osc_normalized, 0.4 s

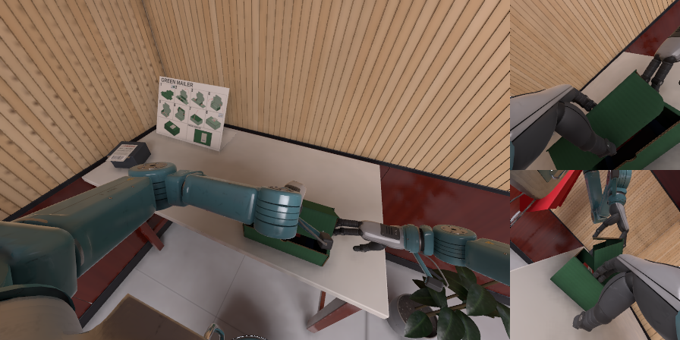R 472 -122 845, 7 50 -86, 0 87 50, 80, tips 15 -1 124, 22 94 126, 4 94 125. L 441 43 943, 15 0 -99, -99 0 -15, 77, tips 15 -3 126, 21 -92 128, 4 -97 125. Base. Head 22 44. Camera 144 31 1364, 67 27 -69, 37 -93 0

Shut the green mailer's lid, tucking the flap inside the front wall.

[0.000, 0.000, 0.000, 0.000, 0.000, 0.000, -0.35, 0.000, 0.000, 0.000, -0.002, 0.002, -0.006, 0.000, 0.000, 0.000, 0.032, -0.001, -0.218, -0.001, -0.257, -0.002, -0.57, 0.000, 0.000, 0.000, 0.000, 0.000, 0.000, 0.000, 0.000, 0.000, 0.000, 0.000, 0.000, 0.000, 0.000]
